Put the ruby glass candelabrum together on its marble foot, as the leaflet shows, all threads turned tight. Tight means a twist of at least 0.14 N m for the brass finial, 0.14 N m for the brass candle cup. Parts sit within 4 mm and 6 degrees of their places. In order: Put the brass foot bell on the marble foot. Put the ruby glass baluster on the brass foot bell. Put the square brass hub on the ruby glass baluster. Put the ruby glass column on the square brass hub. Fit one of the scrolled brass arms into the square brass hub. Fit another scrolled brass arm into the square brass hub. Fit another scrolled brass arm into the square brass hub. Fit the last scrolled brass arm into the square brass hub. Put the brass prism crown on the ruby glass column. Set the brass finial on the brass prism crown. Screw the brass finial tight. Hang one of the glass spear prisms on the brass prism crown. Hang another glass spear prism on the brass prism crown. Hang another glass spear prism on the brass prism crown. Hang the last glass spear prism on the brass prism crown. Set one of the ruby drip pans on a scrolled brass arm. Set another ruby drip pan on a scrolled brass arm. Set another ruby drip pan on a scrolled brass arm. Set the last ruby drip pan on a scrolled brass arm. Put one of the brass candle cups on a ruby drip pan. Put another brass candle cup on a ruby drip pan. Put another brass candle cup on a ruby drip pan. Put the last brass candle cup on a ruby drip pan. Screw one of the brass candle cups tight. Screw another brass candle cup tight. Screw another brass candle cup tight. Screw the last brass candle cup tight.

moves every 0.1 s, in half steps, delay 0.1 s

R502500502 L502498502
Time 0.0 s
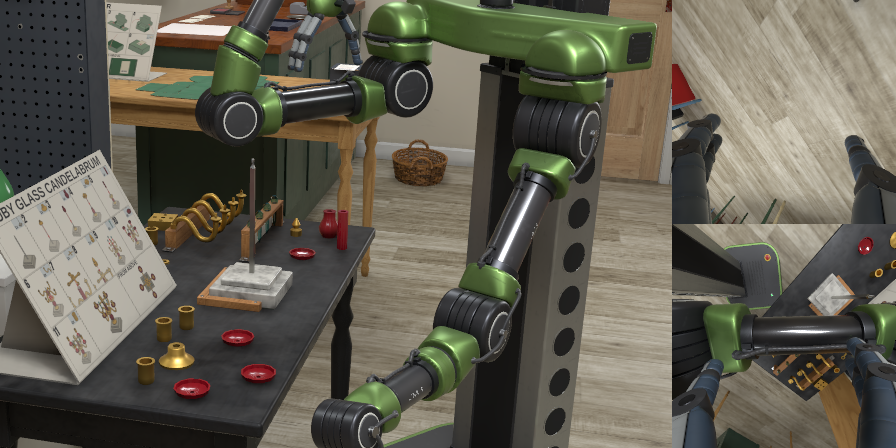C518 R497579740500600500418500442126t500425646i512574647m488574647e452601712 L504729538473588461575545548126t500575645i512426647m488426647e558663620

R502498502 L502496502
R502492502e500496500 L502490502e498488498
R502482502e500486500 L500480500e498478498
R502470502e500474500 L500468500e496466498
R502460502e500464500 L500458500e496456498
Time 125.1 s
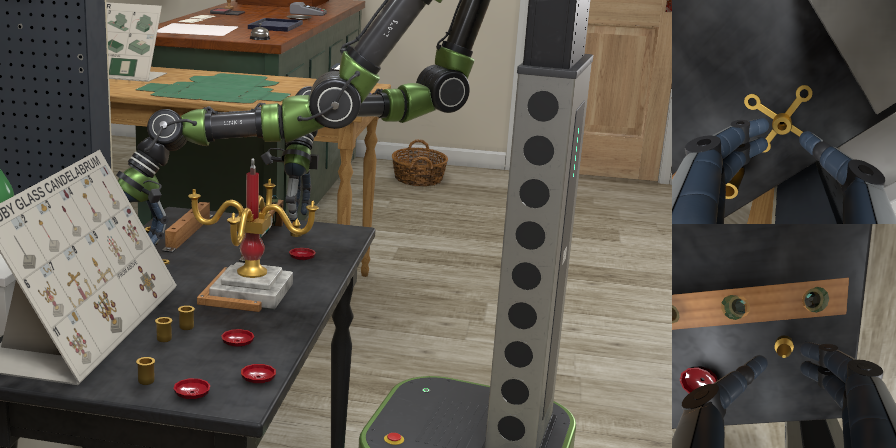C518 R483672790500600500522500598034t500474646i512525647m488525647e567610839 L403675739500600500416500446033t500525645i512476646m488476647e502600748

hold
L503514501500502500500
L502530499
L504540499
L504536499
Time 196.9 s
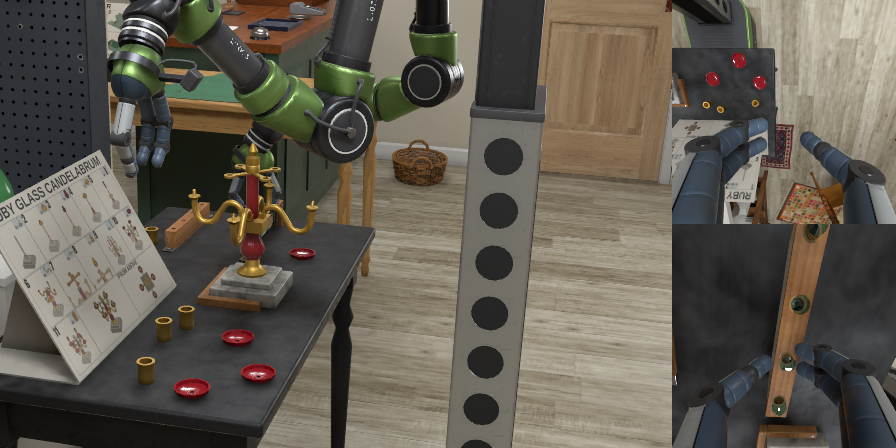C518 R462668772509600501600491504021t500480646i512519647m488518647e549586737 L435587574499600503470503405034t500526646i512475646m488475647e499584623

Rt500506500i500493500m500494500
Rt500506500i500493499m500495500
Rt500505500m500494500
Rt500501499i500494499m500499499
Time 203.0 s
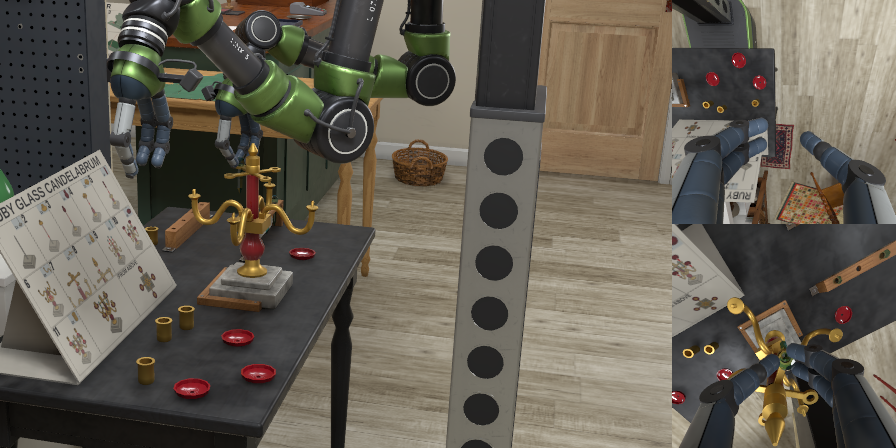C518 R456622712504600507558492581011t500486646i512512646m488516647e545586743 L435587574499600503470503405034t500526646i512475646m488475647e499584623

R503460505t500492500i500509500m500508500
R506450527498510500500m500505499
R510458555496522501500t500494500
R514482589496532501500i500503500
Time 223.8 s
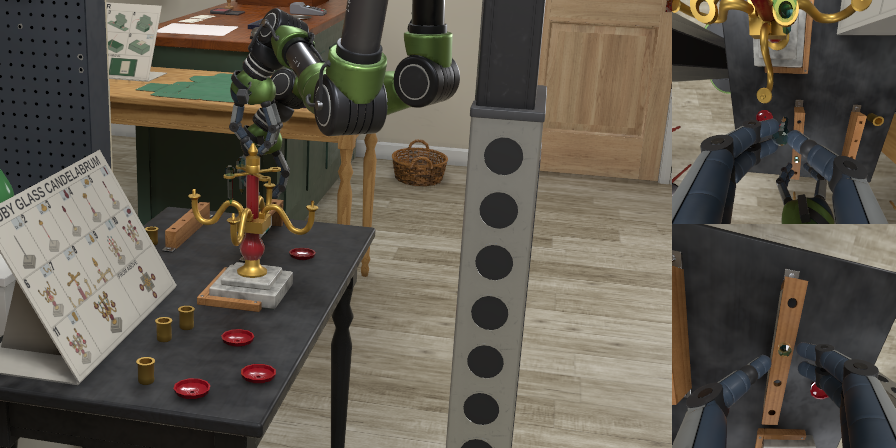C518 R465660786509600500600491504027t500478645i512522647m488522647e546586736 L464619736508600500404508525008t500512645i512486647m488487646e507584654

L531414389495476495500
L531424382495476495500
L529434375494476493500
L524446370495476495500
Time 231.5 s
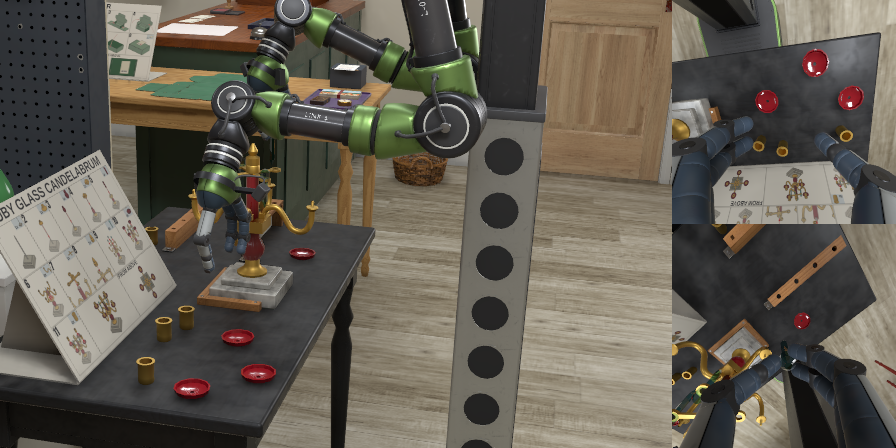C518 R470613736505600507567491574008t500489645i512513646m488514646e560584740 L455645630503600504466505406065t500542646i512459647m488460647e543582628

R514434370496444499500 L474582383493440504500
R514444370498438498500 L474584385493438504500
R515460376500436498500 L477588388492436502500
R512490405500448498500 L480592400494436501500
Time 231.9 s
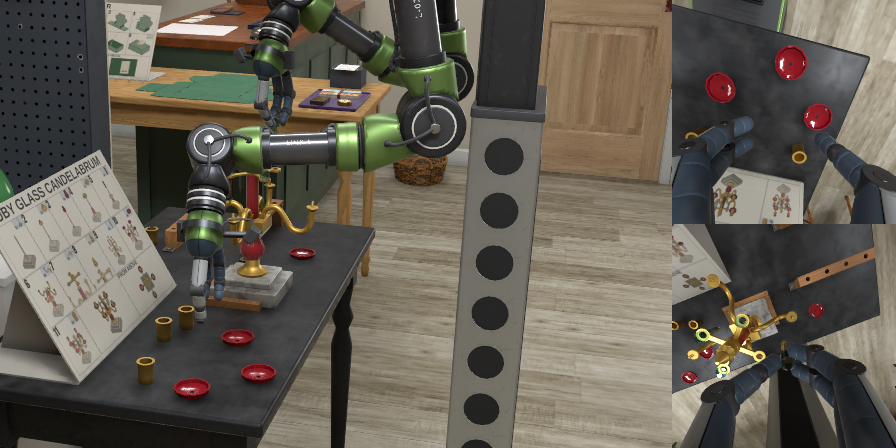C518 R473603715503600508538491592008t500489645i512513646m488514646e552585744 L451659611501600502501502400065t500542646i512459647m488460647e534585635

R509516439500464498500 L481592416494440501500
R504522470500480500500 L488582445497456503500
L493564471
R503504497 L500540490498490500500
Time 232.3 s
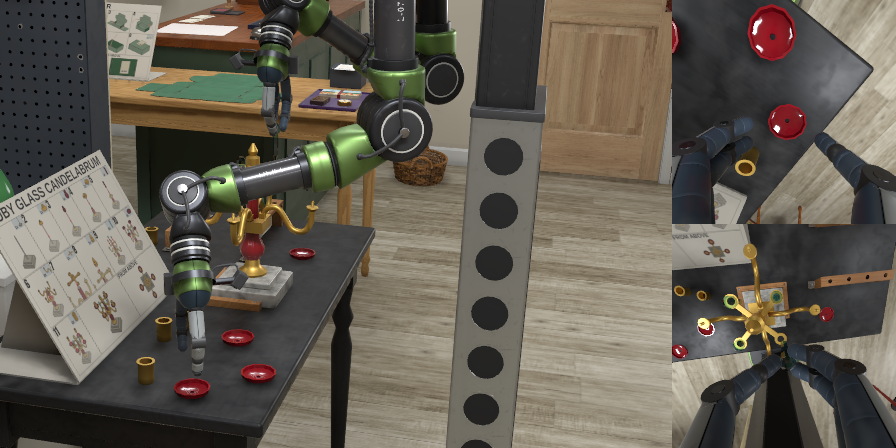C518 R473605707502600510522490597008t500489645i512513646m488514646e550586745 L448673600500600501528501404065t500542646i512459647m488460647e522586635

R504500501498500500500
hold
L502500500
R502500500
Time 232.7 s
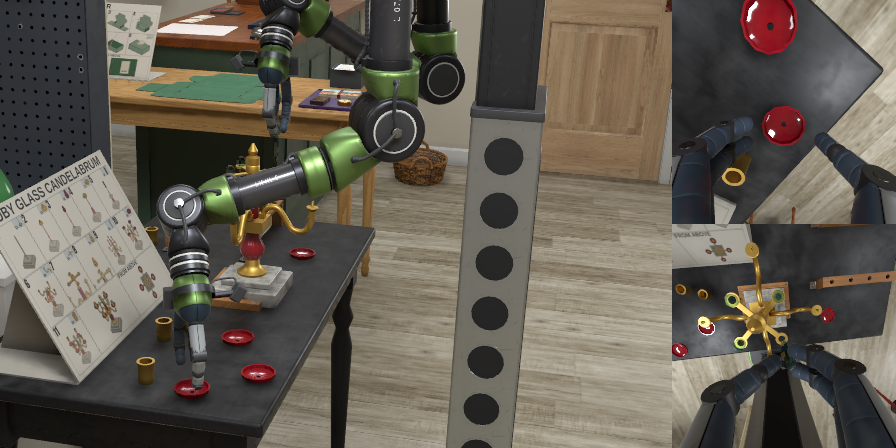C518 R474605707502600509522491597008t500489645i512513646m488514646e550586745 L448675600500600500530500404065t500542646i512459647m488460647e520586634

hold
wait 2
R503500503 L502498502
L503500503
hold
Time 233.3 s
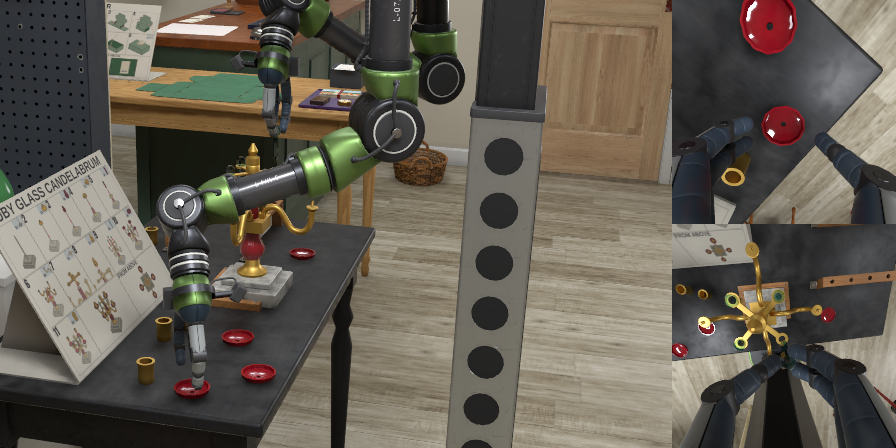C518 R474605707502600509522491597008t500489645i512513646m488514646e550586745 L448675600500600500530500404065t500542646i512459647m488460647e520586634

L502500502
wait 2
R504506499
R504510499
R504512501
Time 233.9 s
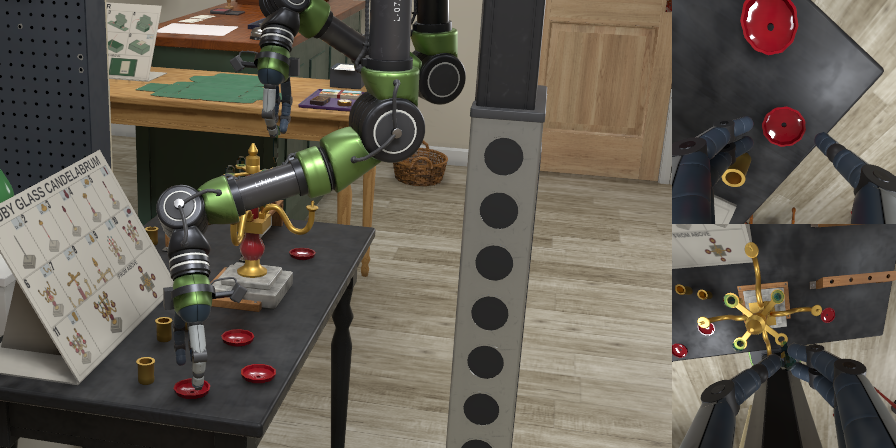C518 R474606707502600509522491597008t500489645i512513646m488514646e551586745 L448676600500600500530500404065t500542646i512459647m488460647e520586634

R502508502
R502508502
R502510500500500500500
R502516500
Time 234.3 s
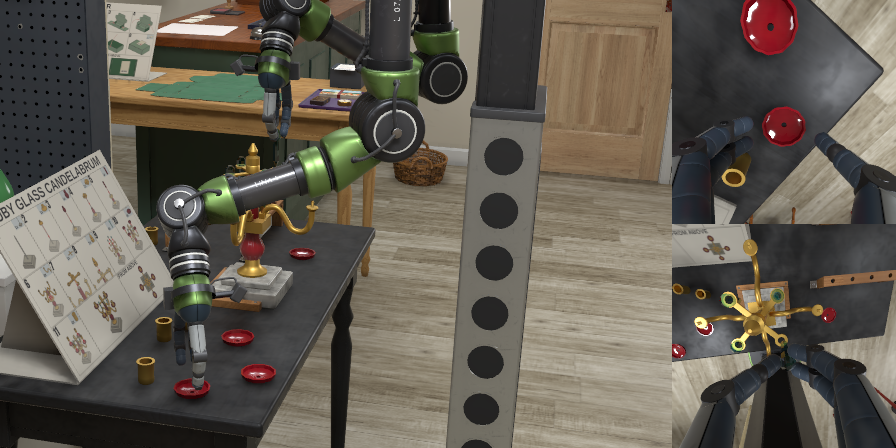C518 R474608708502600509522491597008t500489645i512513646m488514646e551586745 L448676600500600500530500404065t500542646i512459647m488460647e520586634

R502524500
R502534502
R502544502
R502548502
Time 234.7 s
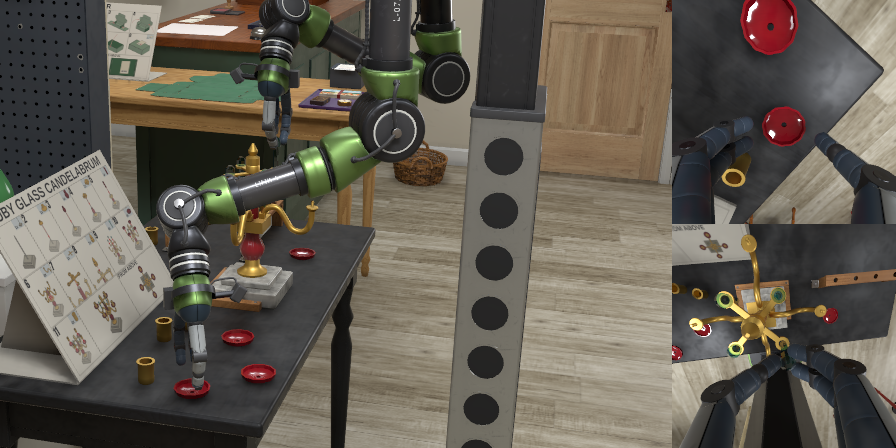C518 R474613708502600509522491597008t500489645i512513646m488514646e553585746 L448676600500600500530500404065t500542646i512459647m488460647e520586634

R502548500
R502542500
R504536501
R504524501
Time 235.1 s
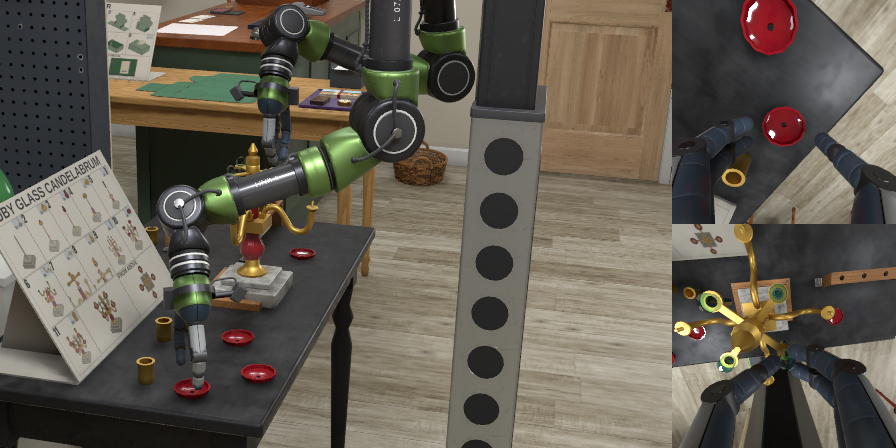C518 R474620707502600509522491597008t500489645i512513646m488514646e555585747 L448676600500600500530500404065t500542646i512459647m488460647e520586634

R504512501
hold
hold
L500514498
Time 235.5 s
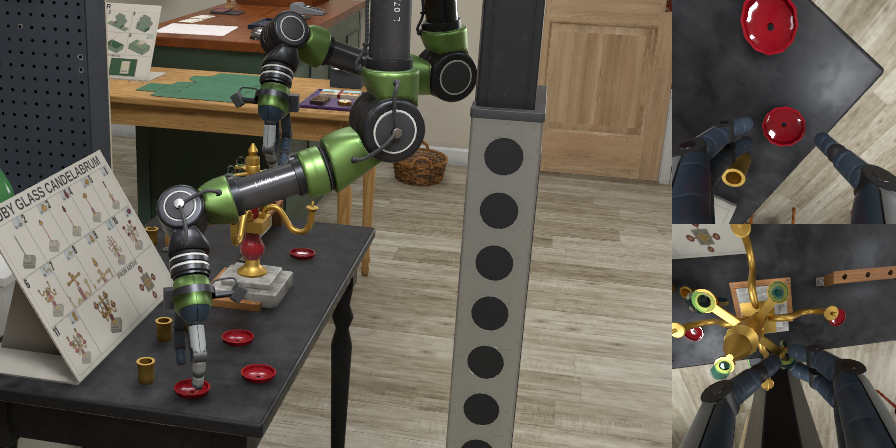C518 R474622708502600509522491597008t500489645i512513646m488514646e556585747 L448676600500600500530500404065t500542646i512459647m488460647e520586634

L499530496
L499540496
L500538498
L500524500
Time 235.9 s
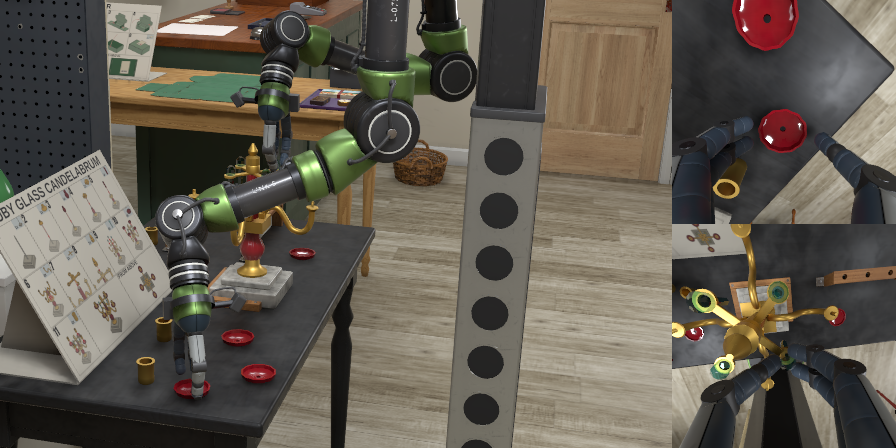C518 R474622708502600509522491597008t500489645i512513646m488514646e556585747 L448681599500600500530500404065t500542646i512459647m488460647e517586634

hold
hold
hold
Rt500505498i500497499m500497499 Lt500496500i500504500m500504500
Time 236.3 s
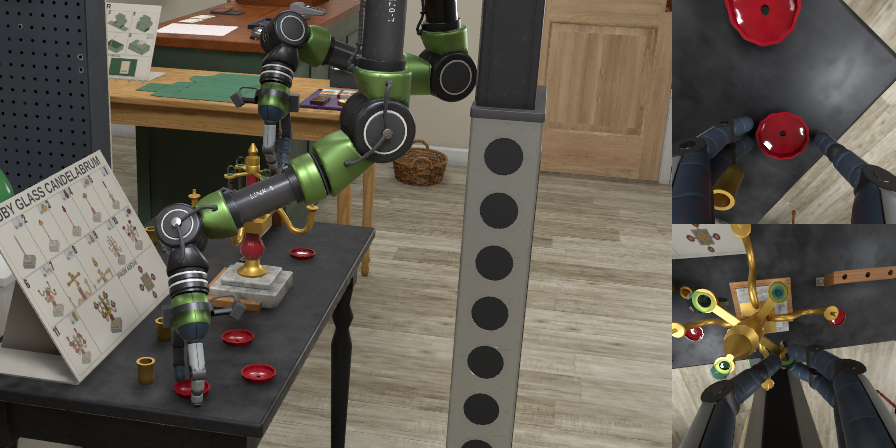C518 R474622708502600509522491597008t500489645i512513646m488514646e556585747 L448683599500600500530500404065t500542646i512459647m488460647e517586634

Rt500502500i500499500m500499500 Lt500488500i500512500m500512500
Rt500499500i500501500m500501500 Lt500488500m500512500
Rt500498500i500502500m500502500 Lt500497500i500502500m500502500
Rt500496500i500503500m500503500 Lt500495499i500503499m500503499
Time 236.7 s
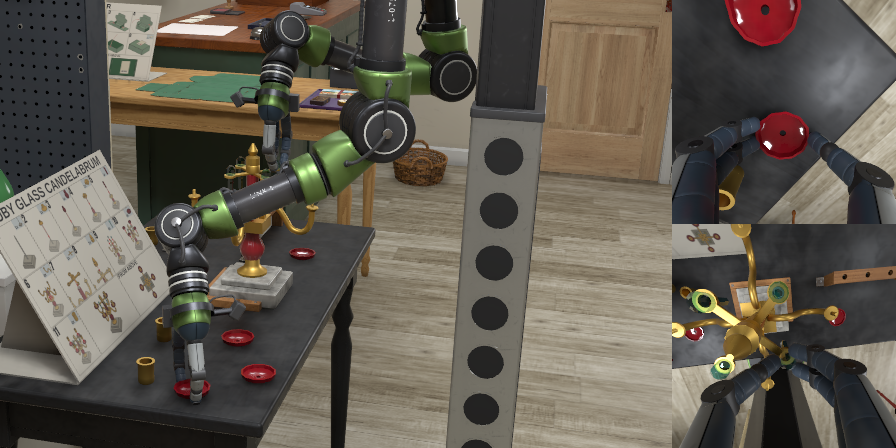C518 R474622708502600509522491597010t500487646i512514647m488516647e556585747 L448683599500600500530500404049t500534646i512467647m488468647e517586634

Rt500495500i500504500m500504500 Lt500491498i500506499m500506499
Rt500486500i500513500m500512500 Li500508499m500508499
Rt500480500i500520500m500519500 Lt500490498i500509499m500509499
Rt500478500i500521500m500521500 Li500509498
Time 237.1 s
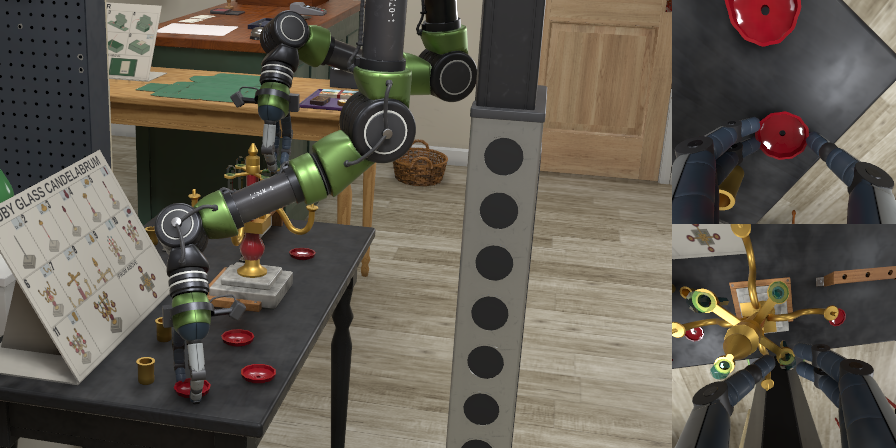C518 R474622708502600509522491597033t500475646i512524647m488526647e556585747 L448683599500600500530500404047t500532645i512467647m488468647e517586634

Rt500484500i500515500m500514500
hold
hold
L502496500
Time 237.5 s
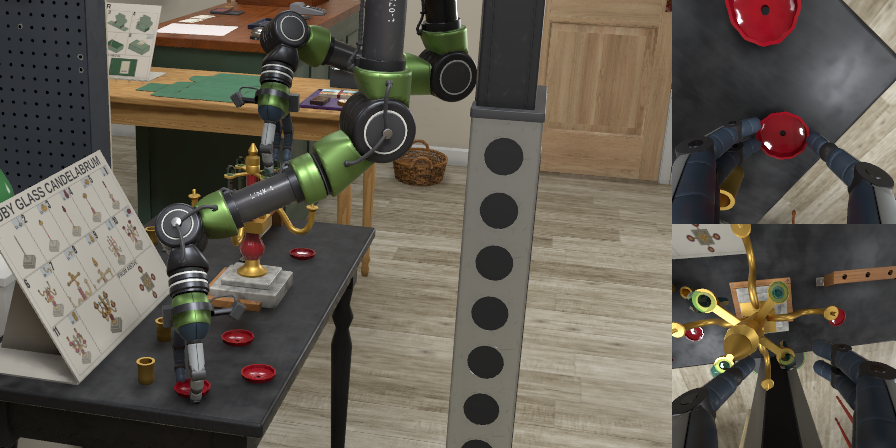C518 R474622708502600509522491597062t500460646i512539647m488539647e556585747 L448683599500600500530500404047t500532645i512468646m488469647e517586634

R502498500 L502478502
L503454505500504500500
R502496500 L504428526500516500500
R502494502 L505410550500528500500
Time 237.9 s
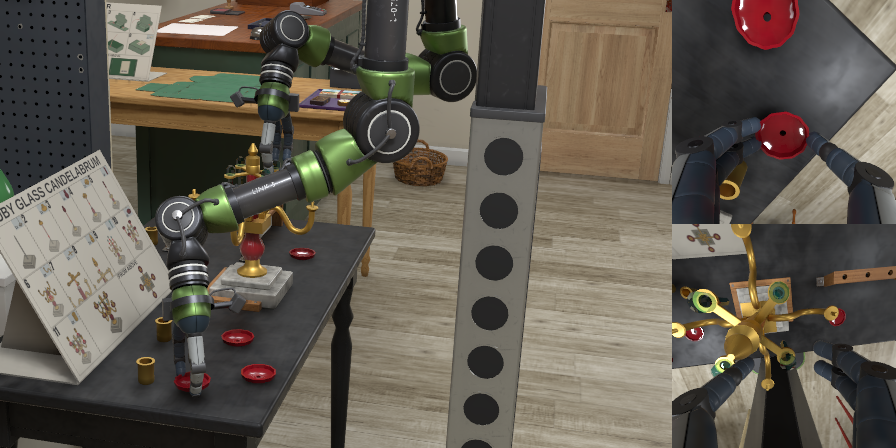C518 R474622707502600509522491597063t500459646i512539647m488539647e556585747 L448677600500600500527500404047t500532645i512468646m488469647e520586634

R502480502 L507402576500538498500
R505464503500498500500 L509402594502542498500
R513452513494488499500 L509406605503544497500
R527456529489476496500 L508412611503544497500
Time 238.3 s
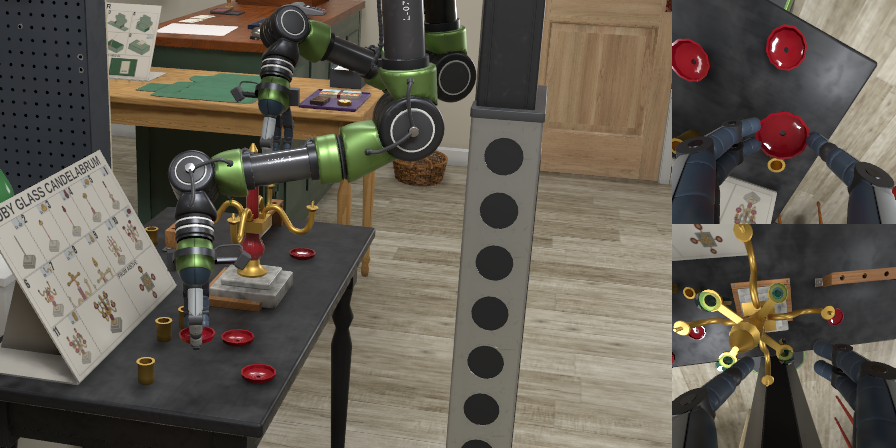C518 R474617708502600508521492597063t500459646i512539647m488539647e555585746 L449661614501600500505500400047t500532645i512468646m488469647e531585634

R543488554485464495500 L507414615505544497500
R551526575484458493500 L508418617506544499500
R548564586488462494500 L508418619508544498500
R540584587493468495500 L510420621506544499500
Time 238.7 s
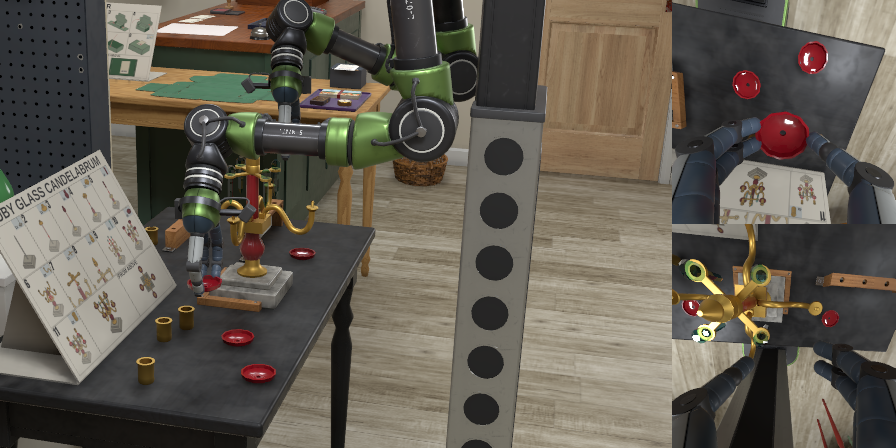C518 R481619718504600500500500600063t500459646i512539647m488539647e562583743 L450647633502600501480502402047t500532645i512468646m488469647e535584628

R529596584498474498500 L509422621506546499500
R520602582500478500500 L507426621506546499500
R513604579502482502500 L507430623506548499500
R511606577503484503500 L508436627506548499500
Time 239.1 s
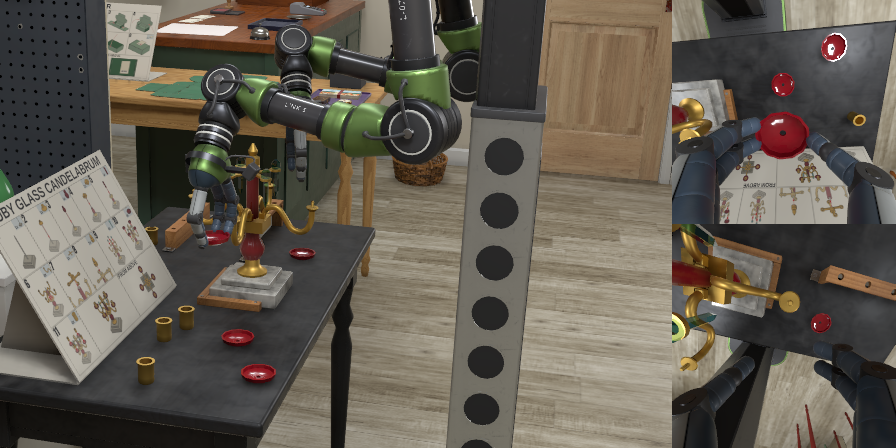C518 R485635732505600499486502599063t500459646i512539647m488539647e565583737 L451635653503600503456504410047t500532645i512468646m488469647e531585624

R509608578503486505500 L508452629504550501500
R511610575503486505500 L509470625503550503500
R508610572503486503500 L507492603501544506500
R507610568503486503500 L505506577501536506500
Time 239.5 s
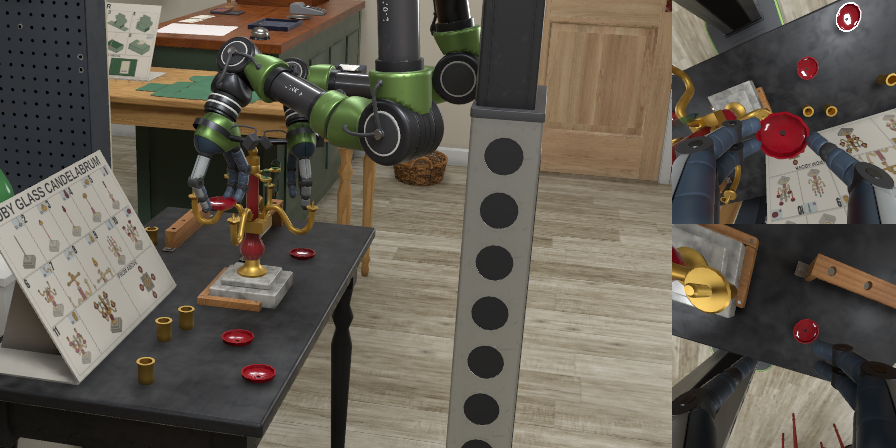C518 R486654745502600500478501598063t500459646i512539647m488539647e561583733 L452629673502600503433504426047t500532645i512468646m488469647e524586625

R507606558501486504500 L504510544
R506598546501488504500
R506582527
R503562514500496502500
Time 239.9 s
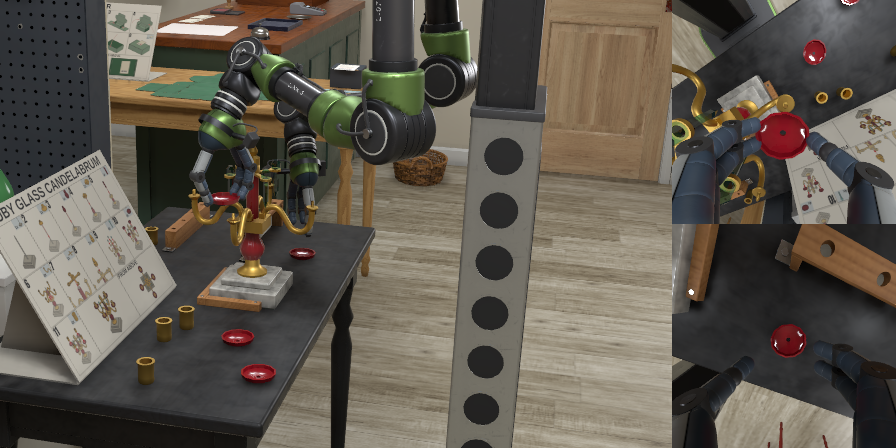C518 R487670753501600500471500596063t500459646i512539647m488539647e554585734 L452630679501600503426503433047t500532645i512468646m488469647e522586626

R503538503
hold
hold
R502500500
